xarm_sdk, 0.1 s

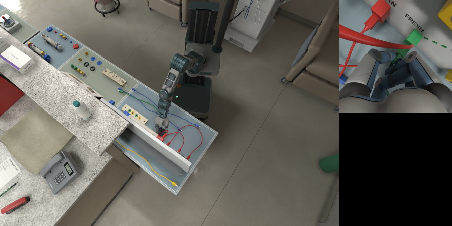R 725 -200 840, 54 -6 -84, -46 -85 -24, 3, tips 0 -12 158, -17 0 125, 0 10 158, 23 0 95. Base. Camera 1176 -28 2247, -40 -9 -91, -15 99 -3
arm.set_servo_cartesian([725.4, -200.0, 839.6, -164.1, -29.1, -36.3])
arm.set_gripper_position(16)
arm.move_thumb(0.0, -12.1, 158.4)
arm.move_index(-16.6, 0.0, 125.0)
arm.move_middle(0.0, 10.0, 158.0)
arm.move_ring(22.6, 0.0, 95.5)
base.move(0.0, 0.0, 0.0)

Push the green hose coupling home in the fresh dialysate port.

arm.set_servo_cartesian([732.5, -204.8, 841.0, -164.0, -29.1, -36.3])
arm.set_gripper_position(0)
arm.move_thumb(0.0, 0.5, 152.4)
arm.move_index(-20.2, 0.0, 120.5)
arm.move_middle(0.0, -7.6, 147.5)
arm.move_ring(23.4, 0.0, 98.9)
